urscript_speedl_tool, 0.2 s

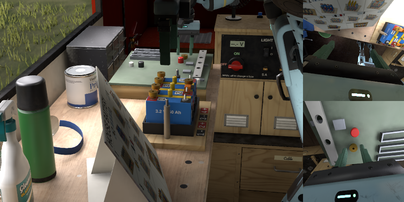R 120 579 1880, -1 100 0, -100 -1 7, 38. L 34 324 1060, 0 100 0, 17 0 99, 110. Base. Camera 669, -1 39 92, 100 2 0

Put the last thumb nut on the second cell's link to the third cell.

speedl(in_tool([0.000, 0.001, 0.034, 0.00, 0.00, 0.00]), a=5) # right
rq_move(166) # right
speedl(in_tool([0.000, 0.000, 0.000, 0.00, 0.00, 0.00]), a=5) # left
rq_move(0) # left
set_base([0.000, 0.000, 0.00])
